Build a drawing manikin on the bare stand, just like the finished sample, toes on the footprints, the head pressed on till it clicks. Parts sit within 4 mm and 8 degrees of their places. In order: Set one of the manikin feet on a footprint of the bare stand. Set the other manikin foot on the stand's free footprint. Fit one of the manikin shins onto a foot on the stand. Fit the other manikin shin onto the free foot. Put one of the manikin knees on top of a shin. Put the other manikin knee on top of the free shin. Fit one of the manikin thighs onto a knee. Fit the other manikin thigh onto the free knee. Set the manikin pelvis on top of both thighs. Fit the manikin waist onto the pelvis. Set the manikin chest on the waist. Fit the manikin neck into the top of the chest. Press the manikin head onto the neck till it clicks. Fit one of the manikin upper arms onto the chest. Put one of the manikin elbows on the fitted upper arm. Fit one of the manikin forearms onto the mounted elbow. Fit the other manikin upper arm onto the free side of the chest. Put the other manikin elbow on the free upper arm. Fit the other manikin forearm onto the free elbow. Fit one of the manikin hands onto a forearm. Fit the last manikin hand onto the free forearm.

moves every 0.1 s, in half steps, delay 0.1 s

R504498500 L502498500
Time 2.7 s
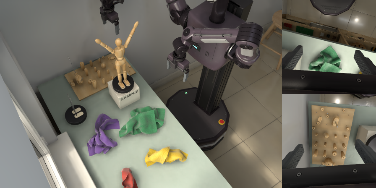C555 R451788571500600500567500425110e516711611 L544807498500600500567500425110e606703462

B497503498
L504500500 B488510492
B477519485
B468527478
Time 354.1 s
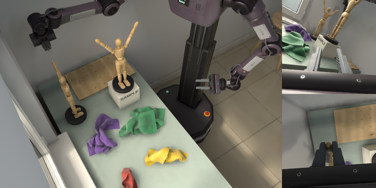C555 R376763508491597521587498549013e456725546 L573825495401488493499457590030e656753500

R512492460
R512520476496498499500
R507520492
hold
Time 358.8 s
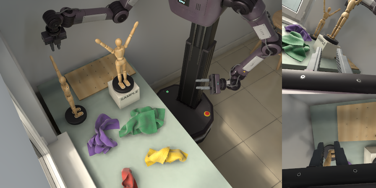C555 R386775516479597510583512554021e470750559 L573825495401488493499457590030e656753500

R566574523498498506500
R576572513e560550548
R578570512
R577570514503500497500
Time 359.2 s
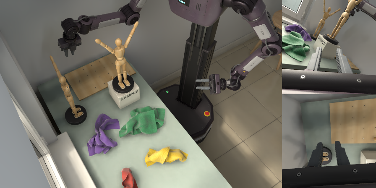C555 R402792520476597509582515555025e484762569 L573825495401488493499457590030e656753500

R577570516504502495500
R574572519506502495500
R571574526506502495500
R566574535506504495500
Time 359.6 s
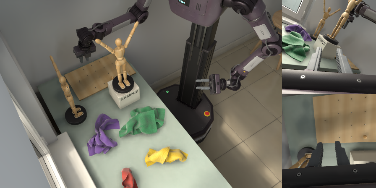C555 R418808525480597513583510554025e495766579 L573825495401488493499457590030e656753500

R562574542506504495500
R562572544505502497500
R564570545505500497500
R567570542504500495500
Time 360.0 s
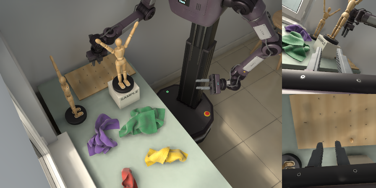C555 R430823533482597517584507553025e503768586 L573825495401488493499457590030e656753500

R570570532500500492500
R567574519497500491500
R561580506495500490500
R542574499496500492500
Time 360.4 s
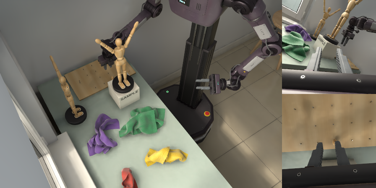C555 R445839538488598516585502553025e513768592 L573825495401488493499457590030e656753500

R516556495
R501532496499500497500
R498512499
hold
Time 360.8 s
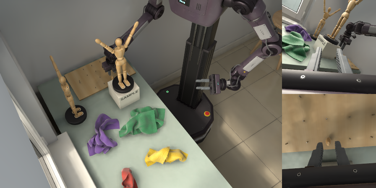C555 R448850537491598515585500553025e516769589 L573825495401488493499457590030e656753500

hold
hold
R500522500e499502489
R500544500e495502482
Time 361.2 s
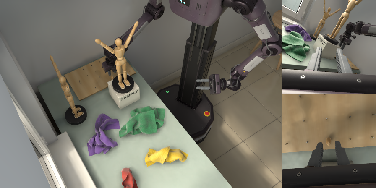C555 R448851537491599515585500553025e516769589 L573825495401488493499457590030e656753500

R500550500e493502481
R497544501499500502500
R499538502
R501528503
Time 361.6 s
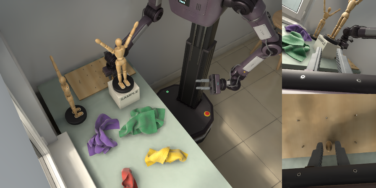C555 R448862537491598515585500553025e514770584 L573825495401488493499457590030e656753500

R502516501
hold
hold
R501498503500500500482
hold
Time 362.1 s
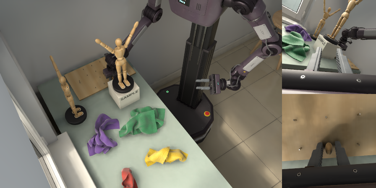C555 R448865537491598515585500553025e513770583 L573825495401488493499457590030e656753500

hold
hold
hold
hold
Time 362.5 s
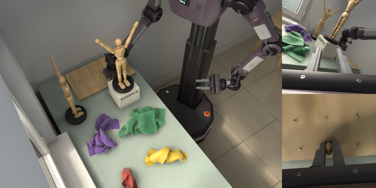C555 R448865537491598515585500553013e513770583 L573825495401488493499457590030e656753500

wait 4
R499500502
hold
hold
R500500500
hold
R500496500
R500478500
R499458502
R501438503
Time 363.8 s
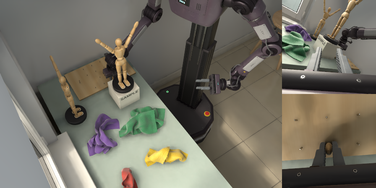C555 R448861537490598515585500553013e514769585 L573825495401488493499457590030e656753500

R506430506
R530448526508500496500
R554474548514500490500
R575488561517500484500
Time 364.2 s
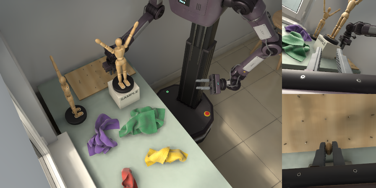C555 R451850539491598517585498553013e517769590 L573825495401488493499457590030e656753500

R586490567520500483500
R589486570522500484500
R590484568522498482500
R590480566521498481500
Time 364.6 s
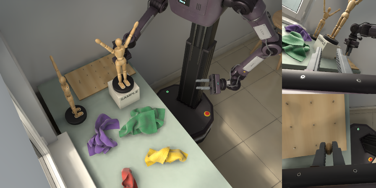C555 R471846555504594533583479552013e524764604 L573825495401488493499457590030e656753500

R589478565521498481500
R587476565518498483500
R586474567516498482500e526470546
R585472569516496482500
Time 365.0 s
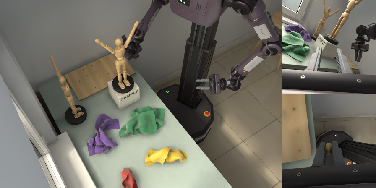C555 R491841569516587546578461549013e530758614 L573825495401488493499457590030e656753500

R576472566514492483500
R553476550509488486500
R529484534505486489500
R512492516
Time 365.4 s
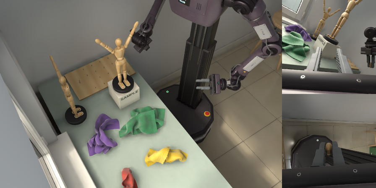C555 R505836582521581554569448550013e534751622 L573825495401488493499457590030e656753500

R503498505501498498500
hold
hold
hold
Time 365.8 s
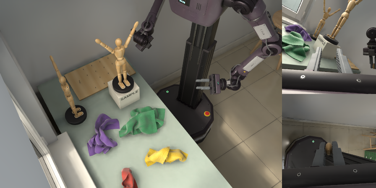C555 R506835583522580556567446551013e534751623 L573825495401488493499457590030e656753500

hold
R498500499
hold
R498502499
hold
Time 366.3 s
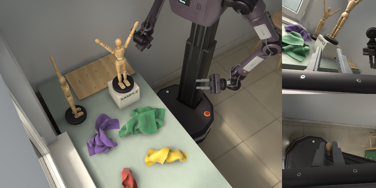C555 R506835583522580556567446551013e534751623 L573825495401488493499457590030e656753500

R500500500
hold
B501502500
B504510500
B508520500
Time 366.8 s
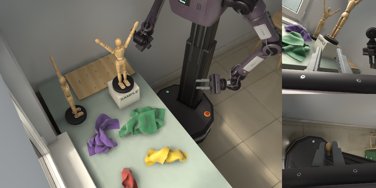C555 R506836582522580555567447552013e535751621 L574825494401488493499458591030e657753499

B512530500
B516539500
B520547500
B522553500
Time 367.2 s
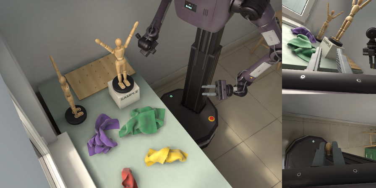C555 R515835569522580555567447552013e541751611 L582825481401488493499457590030e663753489

B523556500
B523557500
B523557500
B523556500
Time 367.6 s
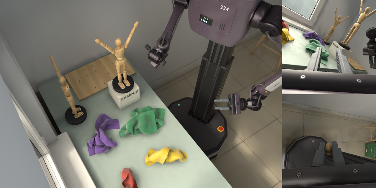C555 R529835546522580556567446551013e555751588 L596825458401488493499457590030e677753466

B521551500
B519545500
B516538500
B512530500
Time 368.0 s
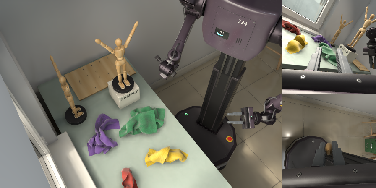C555 R542835523521580556567446551013e570751563 L610825435401488493499457590030e692753441

B508520500
B504509500
hold
hold
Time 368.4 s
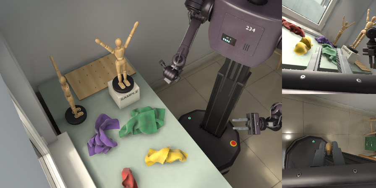C555 R546835518521580556567446551013e573751558 L613825430401488494499457590030e695753436

hold
hold
hold
hold
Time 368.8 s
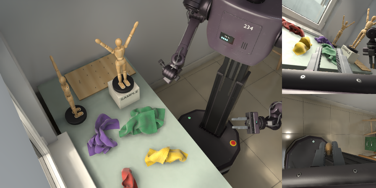C555 R545835519522580556567446551013e573751559 L612825431401488493499457590030e695753436

hold
hold
R481504494498492499500
R459508483496482501500
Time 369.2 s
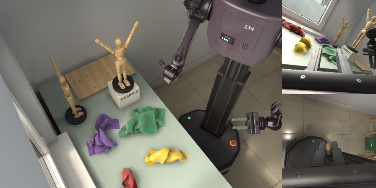C555 R545835519521580556567446552013e573751558 L612825431401488493499457590030e695753436

R435512467493480502500
R417514451492482506500
R411512443493484510500
R412508441493486510500
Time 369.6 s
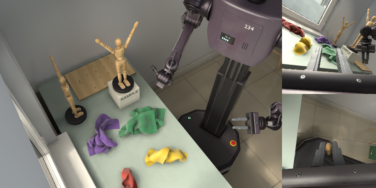C555 R529838510511584554560451564013e566756554 L612825431401488493499457590030e695753436

R412502441494490513500
R412496441494494513500
R414490440494496513500
R417486438494498513500
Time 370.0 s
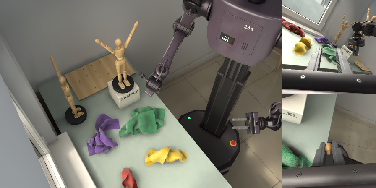C555 R509838497499586551559459570013e554762544 L612825431401488493499457590030e695753436

R416482440496498513500
R415478442496500513500
R418472441496502513500
R420468441498502514500
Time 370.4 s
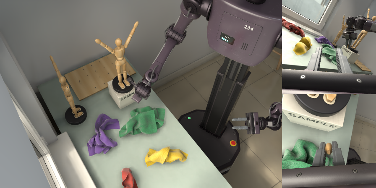C555 R488833481490587548563469571013e539765530 L612825431401488493499457590030e695753436

R420464446500502515500
R422460446498504514500
R422456446498504512500
R424452449500504513500
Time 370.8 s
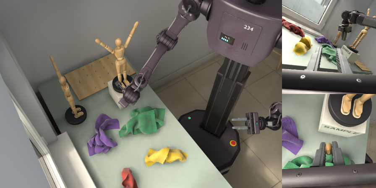C555 R472826470483586548568475569013e530764521 L612825431401488493499457590030e695753436

R425446452500506513500
R424442453500506513500
R425440458500506513500
R428438461500508513500
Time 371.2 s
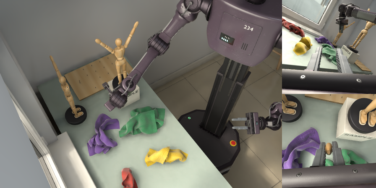C555 R455814459477584550573480566013e518759509 L612825431401488493499457590030e695753436

R430434463500508513500
R431430466502506513500
R432426470504508514500
R434422475502508513500
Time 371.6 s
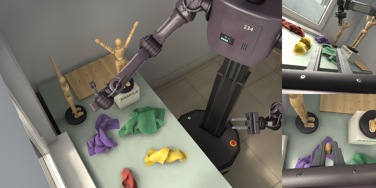C555 R439800451473580553578487561013e508750497 L612825431401488493499457590030e695753436

R437420480503508511500
R438418485503508511500
R443416488502508513500
R450418493503506511500
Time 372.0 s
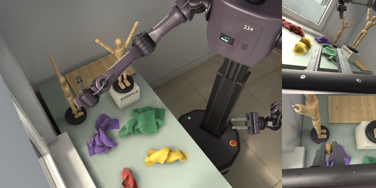C555 R423780446469576557584493555013e498733484 L612825431401488493499457590030e695753436

R455420496501504511500
R461424498500504508500
R468440501498504506500
R480458498496502505500
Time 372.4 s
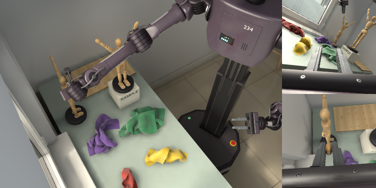C555 R414765445467574558585498552013e495723480 L612825431401488493499457590030e695753436

R492478500
hold
hold
R503498503
R503498505
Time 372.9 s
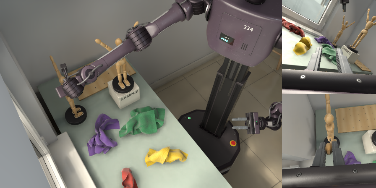C555 R412761445466574557586500552013e495719478 L612825431401488493499457590030e695753436

R500506515497500501500
R495514522495500503500
R495516522
R498512514
